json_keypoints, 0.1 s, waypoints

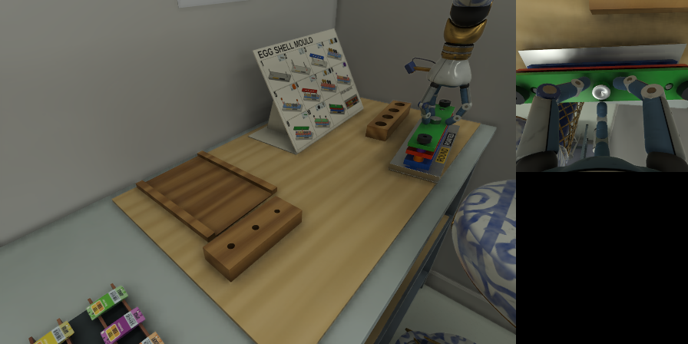R 374 -280 104, 1 0 -100, -42 -91 -1, 43, tips 0 -28 147, 24 14 147, -28 16 146. Base. Camera 203 545 425, 60 -58 -55, -72 -69 -5
{"arm": {"points": [372.9, -280.3, 224.2, 387.3, -251.3, 104.5, 360.8, -308.2, 104.0], "thumb": [0.0, -28.4, 146.8], "index": [23.7, 13.9, 146.5], "middle": [-28.0, 16.2, 146.3]}, "base": [0.0, 0.0, 0.000]}

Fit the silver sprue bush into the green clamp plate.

{"arm": {"points": [373.0, -278.8, 233.0, 386.5, -250.8, 113.0, 360.3, -307.2, 113.0], "thumb": [0.0, -28.9, 146.9], "index": [24.2, 14.3, 146.6], "middle": [-25.0, 15.2, 146.3]}, "base": [0.0, -0.3, 0.000]}
